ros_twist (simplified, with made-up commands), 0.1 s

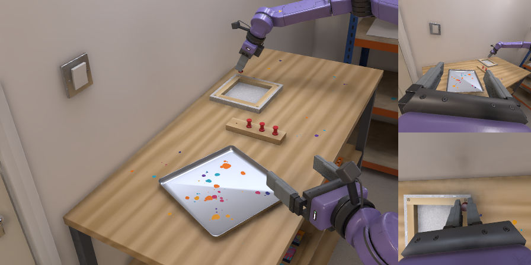R 643 -529 62, 40 -10 -91, -23 -97 0, 15. L 459 380 301, 60 -80 -7, -80 -60 -5, 94. Base. Camera 503 1014 819, 17 -81 -56, -98 -17 -5

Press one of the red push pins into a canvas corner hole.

right_twist: {linear: {x: 0.013, y: -0.010, z: -0.027}, angular: {x: 0.02, y: -0.05, z: 0.00}}
right_gripper: {position: 0.000}
left_twist: {linear: {x: 0.000, y: 0.000, z: 0.000}, angular: {x: 0.00, y: 0.00, z: 0.00}}
left_gripper: {position: 0.094}
cmd_vel: {linear: {x: 0.000, y: 0.000}, angular: {z: 0.00}}
